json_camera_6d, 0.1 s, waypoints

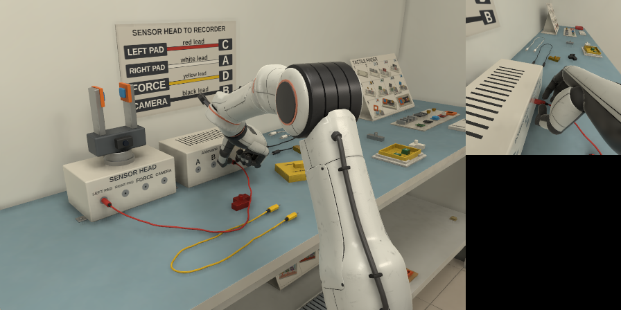R 0 25 1203, -31 67 67, 79 -22 57, 5, tips 24 47 154, 25 86 157, 9 62 105, -14 57 94, -30 55 85. Base. Camera 488, -1 -94 -35
{"arm": {"position": [0.000, 0.025, 1.203], "rotation": [-0.532, -0.707, 0.465, 0.790, -0.217, 0.574], "gripper": 0.005, "thumb": [0.024, 0.047, 0.154], "index": [0.025, 0.086, 0.157], "middle": [0.009, 0.062, 0.105], "ring": [-0.014, 0.057, 0.094], "little": [-0.030, 0.055, 0.085]}, "base": [0.000, 0.000, 0.000]}

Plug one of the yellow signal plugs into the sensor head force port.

{"arm": {"position": [0.022, 0.005, 1.165], "rotation": [-0.532, -0.708, 0.464, 0.789, -0.217, 0.574], "gripper": 0.007, "thumb": [0.025, 0.044, 0.154], "index": [0.025, 0.088, 0.156], "middle": [0.009, 0.061, 0.105], "ring": [-0.014, 0.057, 0.094], "little": [-0.030, 0.056, 0.085]}, "base": [0.000, 0.000, 0.000]}
